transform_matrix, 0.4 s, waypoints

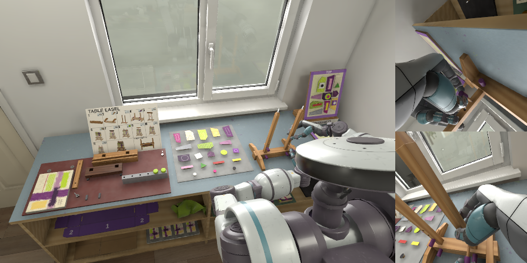R 774 -390 161, 0 82 -57, 100 1 1, 14, tips 20 41 153, 30 75 154, 5 76 154. L 705 -390 90, 100 1 -1, 0 91 41, 2, tips 22 -42 153, 24 -73 155, 9 -56 78. Base. Camera -140 383 1112, 73 -16 -67, -19 -98 2
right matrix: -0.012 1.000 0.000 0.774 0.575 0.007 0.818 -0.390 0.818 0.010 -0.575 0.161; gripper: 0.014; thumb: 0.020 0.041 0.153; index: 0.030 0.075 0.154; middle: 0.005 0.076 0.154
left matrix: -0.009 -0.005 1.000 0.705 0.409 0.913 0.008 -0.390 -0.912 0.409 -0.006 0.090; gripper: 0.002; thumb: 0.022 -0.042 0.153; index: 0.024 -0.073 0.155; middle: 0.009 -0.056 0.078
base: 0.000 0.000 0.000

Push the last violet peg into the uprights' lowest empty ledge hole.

right matrix: -0.006 1.000 -0.006 0.773 0.577 0.008 0.817 -0.391 0.817 0.002 -0.577 0.154; gripper: 0.000; thumb: 0.020 0.067 0.143; index: 0.029 0.056 0.147; middle: 0.006 0.064 0.149
left matrix: 0.001 0.021 1.000 0.710 0.413 0.911 -0.019 -0.388 -0.911 0.413 -0.008 0.089; gripper: 0.000; thumb: 0.023 -0.053 0.150; index: 0.026 -0.062 0.151
